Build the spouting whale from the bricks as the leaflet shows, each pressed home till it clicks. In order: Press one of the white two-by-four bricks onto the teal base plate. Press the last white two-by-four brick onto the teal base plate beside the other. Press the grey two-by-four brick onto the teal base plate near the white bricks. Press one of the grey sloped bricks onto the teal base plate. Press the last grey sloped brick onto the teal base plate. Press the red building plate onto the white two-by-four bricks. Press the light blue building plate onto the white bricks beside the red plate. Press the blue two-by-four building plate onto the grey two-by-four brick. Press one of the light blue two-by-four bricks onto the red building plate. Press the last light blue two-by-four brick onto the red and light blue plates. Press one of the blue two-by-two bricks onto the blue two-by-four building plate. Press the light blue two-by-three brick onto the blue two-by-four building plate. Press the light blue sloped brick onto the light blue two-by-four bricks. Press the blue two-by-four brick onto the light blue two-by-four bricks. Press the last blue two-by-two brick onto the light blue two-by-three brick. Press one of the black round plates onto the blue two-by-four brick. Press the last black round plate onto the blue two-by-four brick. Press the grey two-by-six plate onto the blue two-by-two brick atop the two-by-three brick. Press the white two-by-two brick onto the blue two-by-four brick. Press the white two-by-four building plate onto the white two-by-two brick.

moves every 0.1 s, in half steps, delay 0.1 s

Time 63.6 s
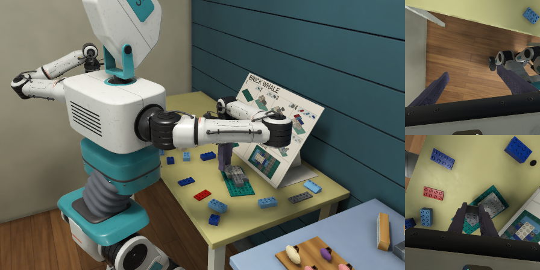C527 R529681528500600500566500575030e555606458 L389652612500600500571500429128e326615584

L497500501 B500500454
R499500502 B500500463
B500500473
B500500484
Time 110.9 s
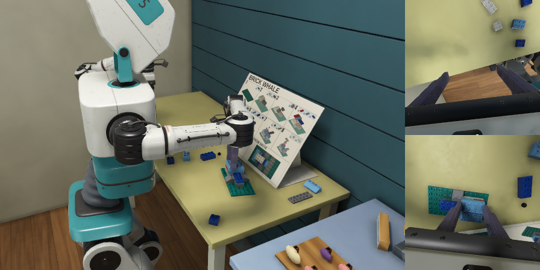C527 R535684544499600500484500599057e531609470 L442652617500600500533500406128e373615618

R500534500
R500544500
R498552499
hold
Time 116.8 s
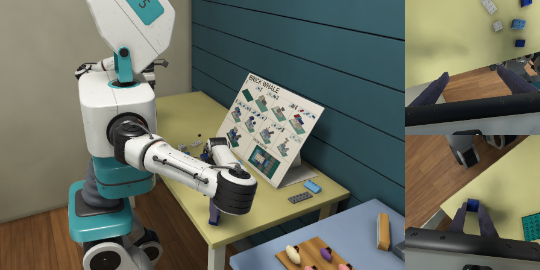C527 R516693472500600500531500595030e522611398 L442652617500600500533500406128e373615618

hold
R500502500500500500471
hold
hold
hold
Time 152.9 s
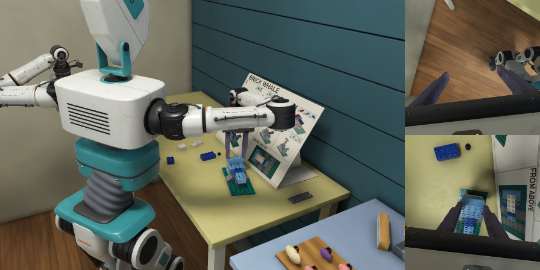C527 R539679549500600499599500514056e563600480 L356652595500600500588500452128e304615551

hold
hold
R502520496500500500500
R501500498504500500500
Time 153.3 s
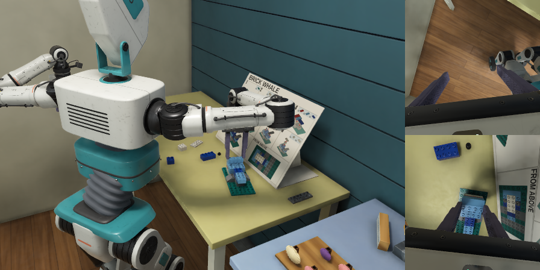C527 R539679549501600498599500515056e563600481 L356653595500600500588500452128e304615551

R500496500
R500494500
R498496499
R501500498e499490497
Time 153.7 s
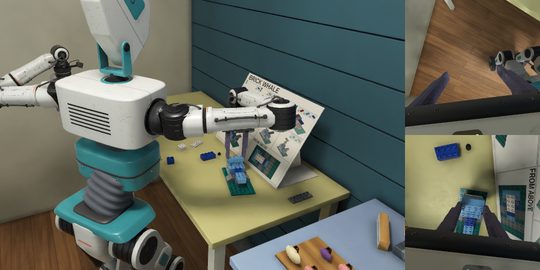C527 R539678549501600500599499515056e563600479 L356652596500600500588500452128e304615551

R501506498
R500506500
R498504499500494500500
R497504496500492500500
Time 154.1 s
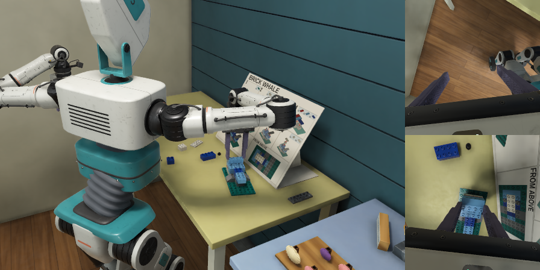C527 R539679549501600500598499518056e563599479 L356652596500600500588500452128e304616551

R500504496499504502500
R504504497499516502500
R505504503500504500500
R502504505500488500500
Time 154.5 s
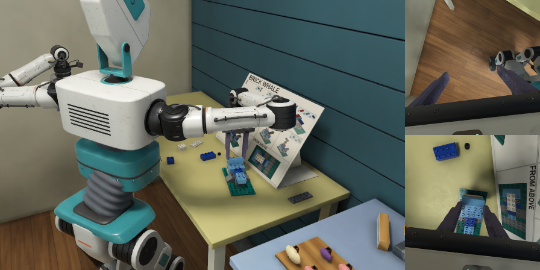C527 R540679549500600500599500513056e563599479 L356652596500600500588500452128e304616551

R498504504500498500500
R495504502500514500500
R496506498500508500500
R502508496500494500500
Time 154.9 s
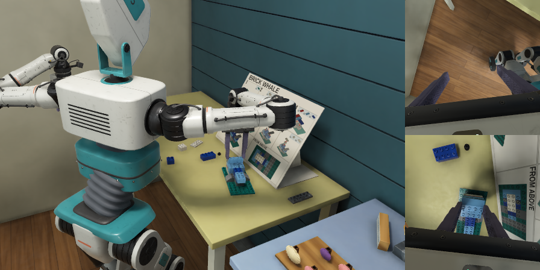C527 R539679549500600500599500511056e563599479 L356652596500600500588500452128e304616551

R502516496497492501500
R501526498496498500500
R501532498494500499500
R502534496494498499500
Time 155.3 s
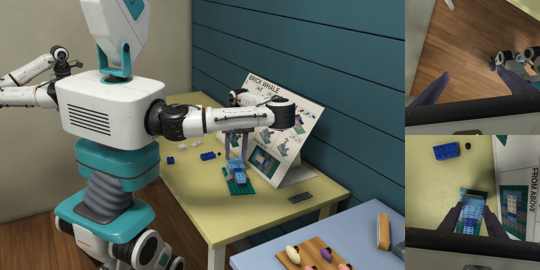C527 R539680549501600498599500514056e563600481 L356652596500600500588500452128e304616551

hold
hold
hold
R502518496502500501500
R502504496506500501510
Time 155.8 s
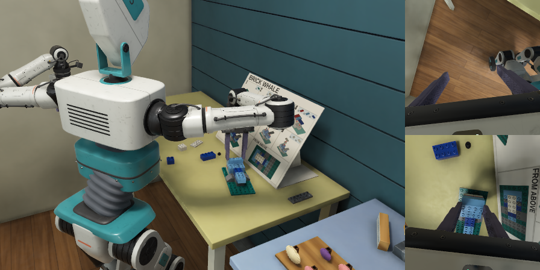C527 R539680549501600497599500514056e563600481 L356652595500600500588500452128e304616551

R502500496506500501507
R501500498
hold
R499496502
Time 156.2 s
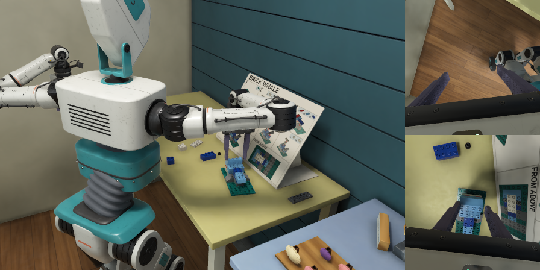C527 R539680549500600500599500514066e563600479 L356652596500600500588500452128e304616551

R495482504500496500500
R487468511500492500500
R465474536500486500500
R443492561500482500500e490482583
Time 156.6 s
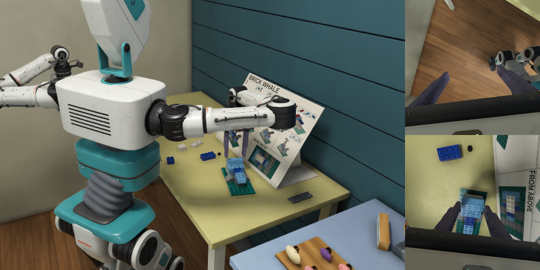C527 R537675551500600500598500519063e562598483 L356652596500600500588500452128e304616551

R431512570498478499500e485488598
R430524574500478500500e478498597
R431532570502478501500 Le499496497
R439536565502478501500
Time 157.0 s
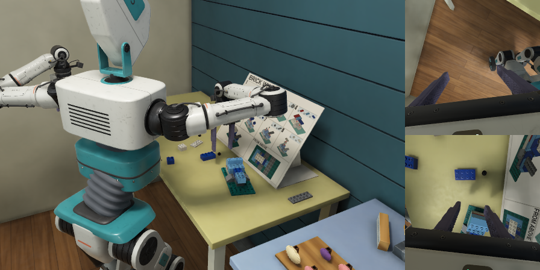C527 R522678566500600499594500534063e557597505 L356652596500600500588500452128e304616551

R454536548502484501500
R471532530502490501500
R486518513502494501500
R495506504
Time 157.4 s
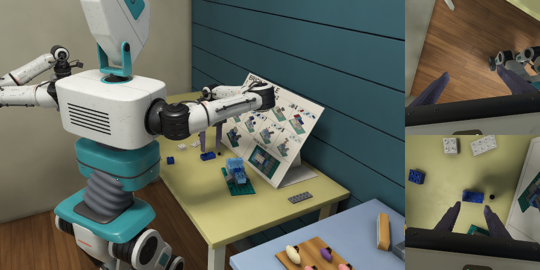C527 R513686575500600500589500545063e553600515 L356652596500600500588500452128e304615551

hold
R500498500500500500500
hold
R501502503
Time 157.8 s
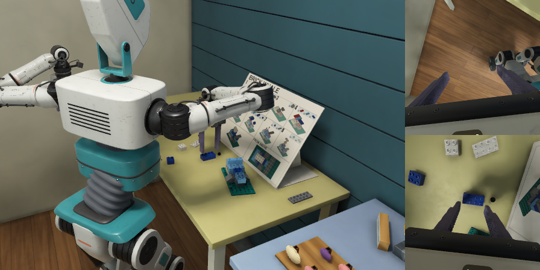C527 R513686576500600500589500545063e553600515 L356652596500600500588500452128e304615551

R498512508
R495524513
R495532513
R495532509
